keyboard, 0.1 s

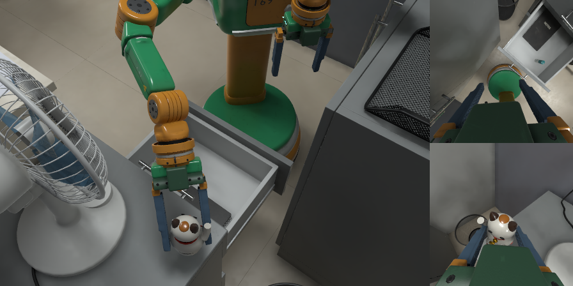R -54 629 220, 12 67 -73, -99 0 -16, 59. L 171 600 595, 0 100 0, -99 0 -14, 80. Camera 1000, -1 83 55, 100 1 0

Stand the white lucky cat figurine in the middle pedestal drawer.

R> d8 r1 w11 q4 x3
